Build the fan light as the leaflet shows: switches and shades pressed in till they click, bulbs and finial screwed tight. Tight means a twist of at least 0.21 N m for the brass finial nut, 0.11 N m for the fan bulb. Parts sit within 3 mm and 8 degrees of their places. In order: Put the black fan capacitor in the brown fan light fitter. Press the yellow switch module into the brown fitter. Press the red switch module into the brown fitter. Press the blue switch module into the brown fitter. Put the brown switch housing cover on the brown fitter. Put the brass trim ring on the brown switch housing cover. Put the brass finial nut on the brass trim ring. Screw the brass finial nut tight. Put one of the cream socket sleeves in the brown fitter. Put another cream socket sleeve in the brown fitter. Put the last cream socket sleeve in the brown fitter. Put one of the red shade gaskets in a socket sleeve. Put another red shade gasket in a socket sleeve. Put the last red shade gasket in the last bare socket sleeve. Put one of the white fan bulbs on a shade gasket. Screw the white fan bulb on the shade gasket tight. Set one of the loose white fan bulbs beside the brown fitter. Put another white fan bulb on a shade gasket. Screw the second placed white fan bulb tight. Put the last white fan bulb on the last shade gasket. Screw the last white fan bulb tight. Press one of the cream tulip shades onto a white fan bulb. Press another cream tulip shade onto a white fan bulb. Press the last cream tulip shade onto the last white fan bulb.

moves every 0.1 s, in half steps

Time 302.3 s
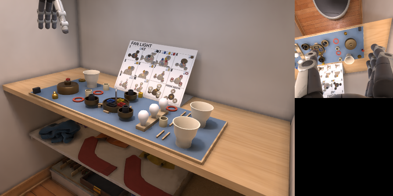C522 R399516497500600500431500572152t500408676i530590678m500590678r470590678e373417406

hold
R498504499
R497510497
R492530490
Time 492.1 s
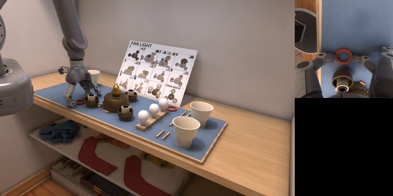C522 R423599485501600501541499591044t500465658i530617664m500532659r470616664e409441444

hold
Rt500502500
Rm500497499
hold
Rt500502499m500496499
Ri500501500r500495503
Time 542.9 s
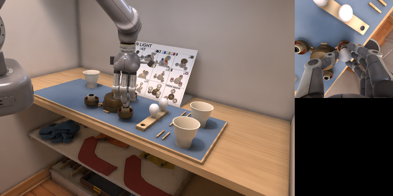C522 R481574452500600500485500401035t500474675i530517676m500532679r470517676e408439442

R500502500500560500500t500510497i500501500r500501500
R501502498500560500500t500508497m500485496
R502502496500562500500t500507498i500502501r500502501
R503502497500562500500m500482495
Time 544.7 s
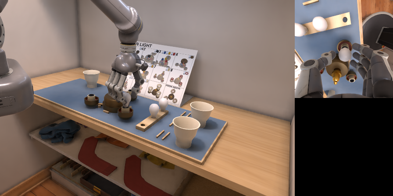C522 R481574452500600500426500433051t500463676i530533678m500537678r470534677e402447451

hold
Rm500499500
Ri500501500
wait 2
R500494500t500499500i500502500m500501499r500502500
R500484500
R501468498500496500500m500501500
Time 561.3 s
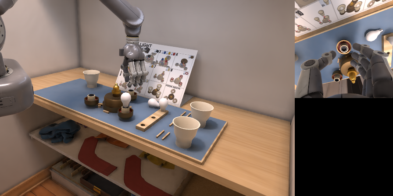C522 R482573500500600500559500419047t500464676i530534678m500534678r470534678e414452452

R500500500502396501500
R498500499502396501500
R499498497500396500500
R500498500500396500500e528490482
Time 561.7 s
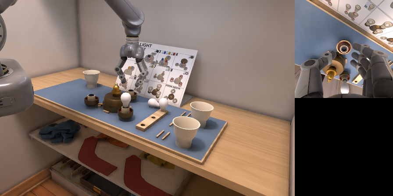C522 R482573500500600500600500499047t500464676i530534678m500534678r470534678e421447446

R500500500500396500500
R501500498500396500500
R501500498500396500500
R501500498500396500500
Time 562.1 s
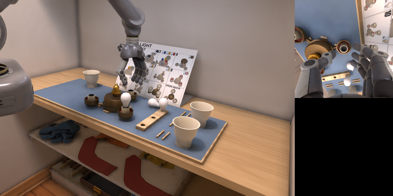C522 R482573500500600501569499572047t500464676i530534678m500534678r470534678e428445442

R500500500498396499500
R500500500498396499500
R500500500499396502500
R503498499499396502500
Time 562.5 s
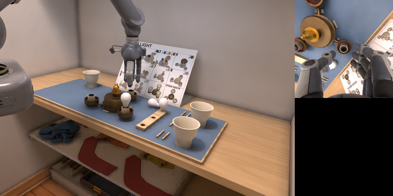C522 R482573500500600500495500600047t500464676i530534678m500534678r470534678e436444437

R502500501500396500500
R500500500500396500500
R500500500500404500500
R500500500500440500500
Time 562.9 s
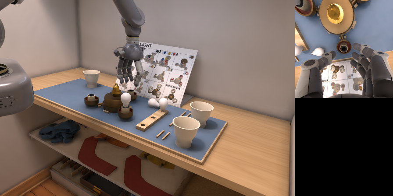C522 R483573500500600500431500573047t500464676i530534678m500534678r470534678e442444432

hold
hold
hold
Rt500504500i500496500m500496500r500496500
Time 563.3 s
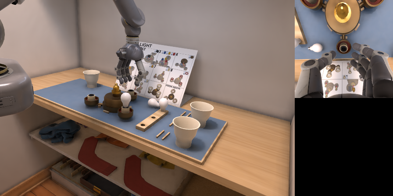C522 R482573500500600500420500560047t500464676i530534678m500534678r470534678e443444432

Rt500505500i500495500m500490500r500495500
Rm500495500r500495500
Rt500505500i500495500m500496500r500495500
Rt500504500i500495500m500497500r500495500
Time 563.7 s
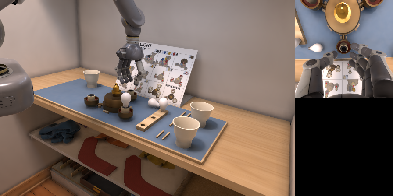C522 R482573500500600500420500560036t500469676i530529678m500528678r470528678e443444432

Rt500504500
Ri500499500m500499500r500499500
Rt500502500i500499500m500499500r500499500
R501500498500504500500t500502500i500499500m500499500r500498500
R501500498500526500500t500499500i500501500m500501500r500501500e490498508
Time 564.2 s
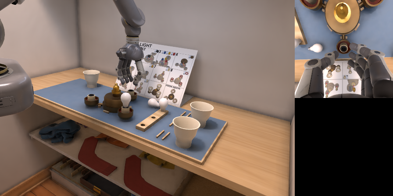C522 R483573500500600500421500561029t500473676i530525678m500525678r470525678e443444432

R501500498500554500500t500503500i500498500m500499500r500498500
R500500500500580500500t500500501i500499500r500501500
R501500498500600500500m500499500
R499500497500610500500t500499500r500501500
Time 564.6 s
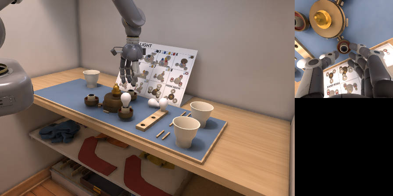C522 R483573500500600500468500595028t500474676i530524678m500524678r470525678e438444435

R496500498500612500500i500501500
R496500500500614500500e462502524
R497500501500614500500
R497500501500614500500
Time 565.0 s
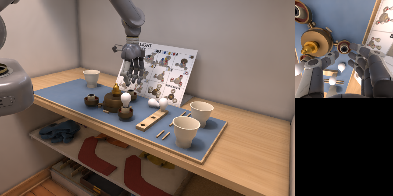C522 R482573500500600500553500585028t500473676i530525678m500524678r470525678e430445441

R499500502500614500500
R499500502500612500500
R499500502500612500500
R499500502500614500500e458516529
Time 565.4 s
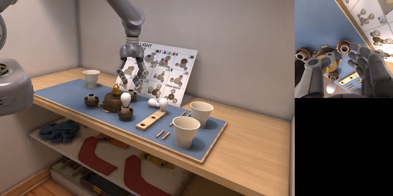C522 R482573500499600500599501513028t500473676i530525678m500524678r470525678e423447446

R501500503500614500500
R501500503498612499500
R502502501498612499500
R502502501501614498500
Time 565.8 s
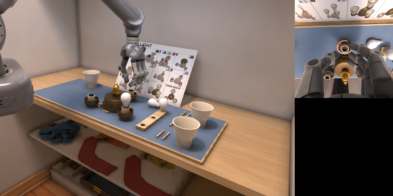C522 R482574501499600500573500432028t500473676i530525678m500524678r470525678e414452452

R502500501501614498500
R502500501500612500500
R502500501500612500500
R503502499500614500500
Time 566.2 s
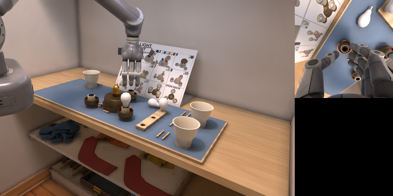C522 R482574501500600500493500400028t500473676i530525678m500524678r470525678e406458458

R503500499500608500500
R503500499500568500500e478530519
R501500498500524500500
hold
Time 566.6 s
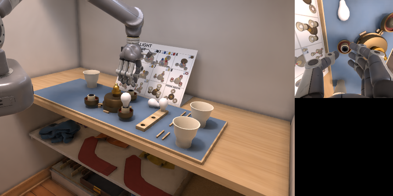C522 R483574501500600500443500418028t500473676i530525678m500524678r470525678e401464462

R500500500
Rt500496500i500504500m500504500r500503500
R500500500500498500500t500491500i500509500m500510500r500509500
R501500498500494500500
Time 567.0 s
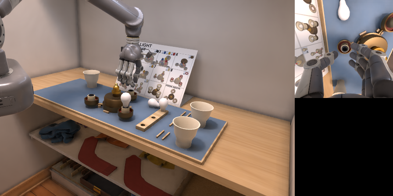C522 R483574501500600501444500417039t500468676i530530678m500530678r470530678e401464462

R501500498500480500500t500494500
R498500499500464500500
R498500499500436500500
R499500497500410500500
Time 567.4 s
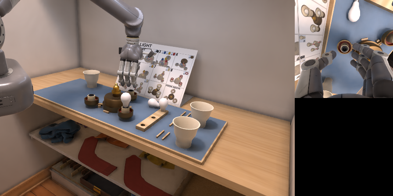C522 R483574501500600500480500402047t500464676i530534678m500534678r470534678e404460460

R499498497500398500500
R499498497500394500500
R500498500500394500500
R500500500500396500500
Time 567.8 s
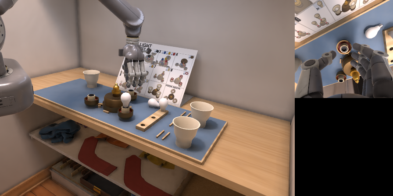C522 R482574500500600500558500419047t500464676i530534678m500534678r470534678e412453454

R500500500500396500500
R498500499500396500500
R500498500500396500500
R501500498500396500500
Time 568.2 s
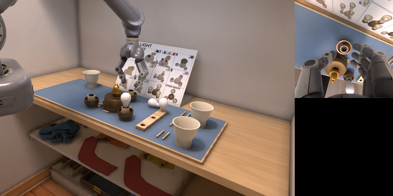C522 R482574500500600500599500486047t500464676i530534678m500534678r470534678e420448448

R500498500500396500500e530488478
R501500498500396500500
R500500500499396502500
R501500498499396502500
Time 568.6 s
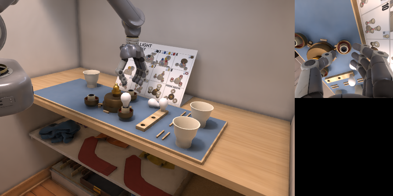C522 R482574500500600500578500563047t500464676i530534678m500534678r470534678e427446443

R501500498500396500500
R500498500500396500500
R500498500500396500500
R500500500500396500500e528498482
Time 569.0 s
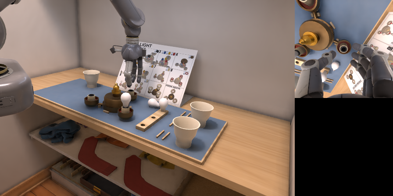C522 R482574500500600500507500600047t500464676i530534678m500534678r470534678e434444438

R501500498499396502500
R500500500499396502500
R502502501500396500500
R500500500500400500500
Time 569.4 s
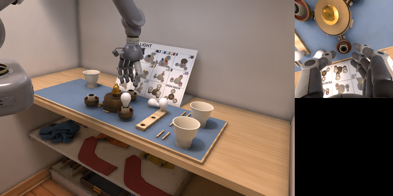C522 R483574500500600500433500574047t500464676i530534678m500534678r470534678e441445434

R500500500500436500500
hold
R500500500
hold
R501500498500500500500t500503500i500497500m500497500r500497500
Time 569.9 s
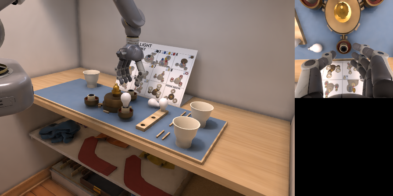C522 R483574500500600500420500560047t500464676i530534678m500534678r470534678e443445432

R500500500t500505500i500495500m500490500r500495500
Rt500505500m500495500
Rt500505500i500495500m500496500r500495500
Rt500505500i500495500m500497500r500495500
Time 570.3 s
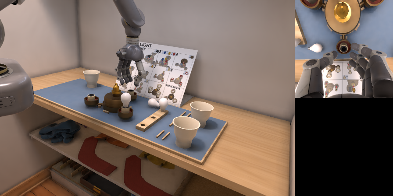C522 R483574500500600500420500560036t500469676i530529678m500528678r470529678e443445432

Rt500501500i500500501m500500501r500499500
Rt500504499i500499500m500498500r500498500
Rt500501500m500499500
Rt500505499i500497499m500497499r500497499
Rt500501500i500499500m500499500r500499500
R501500498500504500500t500504499i500497499m500497499r500498499
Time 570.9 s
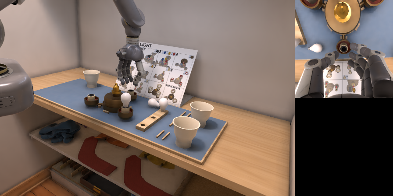C522 R483574500500600500420500560028t500474675i530525678m500525678r470525678e443445432

R501500498500524500500t500500501i500500501m500500501r500501500
R501500498502552501500i500499500r500500501
R499500497502578501500t500498501r500500501e475496517
R499500497500598500500t500499500
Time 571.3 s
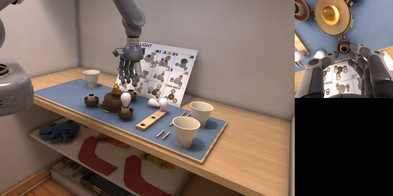C522 R483574500500600500448500585028t500474676i530525678m500525679r470525678e440444434

R498500499500608500500m500500499
R498500499500612500500
R498500499500614500500
R496500500499614502500
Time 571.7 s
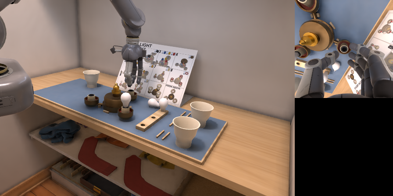C522 R482574500500600500531500595028t500473676i530525678m500525678r470524678e433444439

R497500501499612502500
R499500502500612500500
R499500502500614500500
R499500502498614499500e457514531
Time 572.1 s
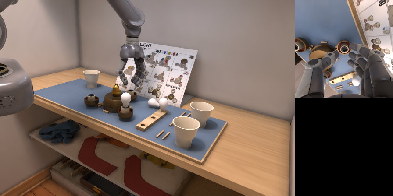C522 R482574500499600500593501536028t500473676i530525678m500525678r470524678e425446444

R499500502498612499500
R498500504500612500500
R501500503501614498500
R502500501501614498500
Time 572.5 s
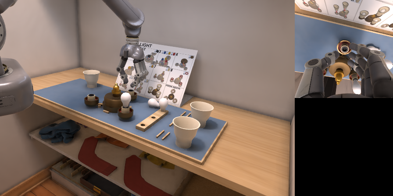C522 R482574500500600500587500451028t500473676i530525678m500525678r470524678e417450451

R502502501500612500500
R502502501500612500500
R504500502500614500500
R502500501500614500500e462540531
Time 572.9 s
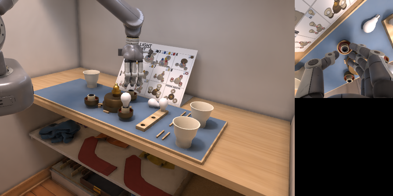C522 R482574501500600500517500401028t500473676i530525678m500525678r470524678e409456456

R503500499500614500500
R503502499498610499500
R503500499500572500500
R500500500500526500500
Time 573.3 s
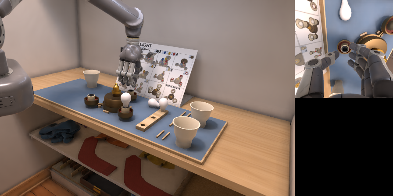C522 R483574501500600500445500417028t500473676i530525678m500525678r470524678e402464462

hold
hold
Rt500497500i500503500m500502500r500503500
R501500498500494500500t500490500i500509500m500509500r500510500
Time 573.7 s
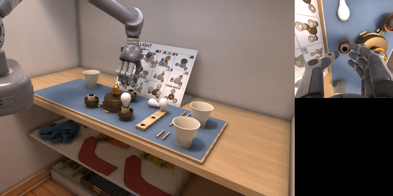C522 R483574501500600500444500417031t500472676i530526678m500526678r470526678e402464462

R501500498500478500500i500509500r500509500
R498500499500460500500
R499500497500432500500t500497500
R499500497500408500500
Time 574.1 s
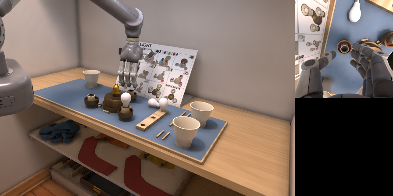C522 R483574500500600500482500402046t500464676i530534678m500534678r470534678e404460460

R499500497500398500500
R499498497500396500500
R500498500500396500500
R500498500500396500500
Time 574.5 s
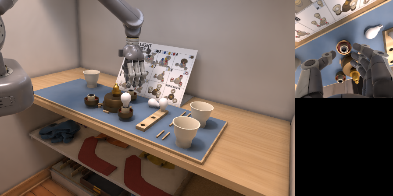C522 R482574500500600500559500419047t500464676i530534678m500534678r470534678e412453454

R500500500500396500500
R500500500499396502500
R500500500499396502500e532484479
R500500500502396501500
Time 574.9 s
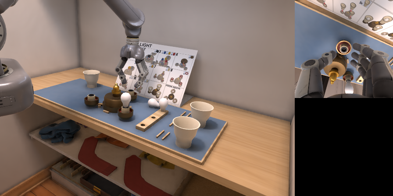C522 R483574500500600500598500478047t500464676i530534678m500534678r470534678e420449449

R499500497502396501500
R501498498500396500500
R500498500500396500500
R500500500500396500500
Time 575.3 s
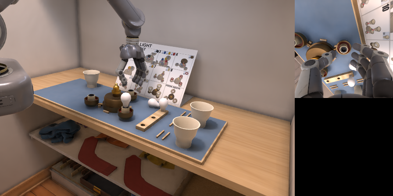C522 R482574500500600500577500564047t500464676i530534678m500534678r470534678e427446443

R501500498500396500500
R501500498500396500500
R500500500500396500500e526498481
R500500500499396502500
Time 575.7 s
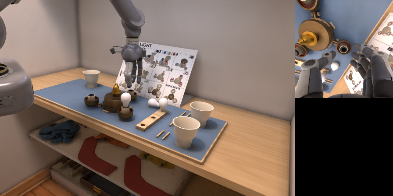C522 R482574500500600500516500599047t500464676i530534678m500534678r470534678e434445438

R500498500500394500500
R503500499500396500500
R501500498500396500500
R500500500500404500500
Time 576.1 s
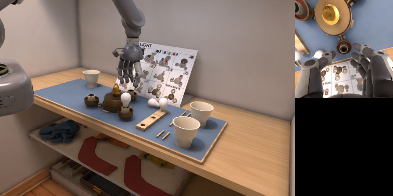C522 R483574500500600500439500579047t500464676i530534678m500534678r470534678e441445434

R500500500500442500500
R500500500500480500500
hold
hold
Rt500504500i500496500m500496500r500495500
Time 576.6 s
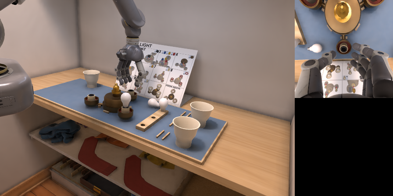C522 R483574500500600500420500560047t500464676i530534678m500534678r470534678e443445432

Rt500505500i500490500m500490500
Rt500505500i500495500r500494500
Rt500505500i500495500m500496500r500494500
Rt500505500i500497500m500497500r500495500
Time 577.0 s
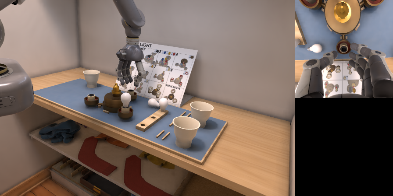C522 R483574500500600500420500560033t500469676i530527678m500525678r470527678e443445432

Rt500502500i500500501m500501500r500499500
Rt500504499i500498500m500497500r500498499
Rt500502500m500499500r500499500
R500500500500506500500t500505499i500496499m500498500r500497499
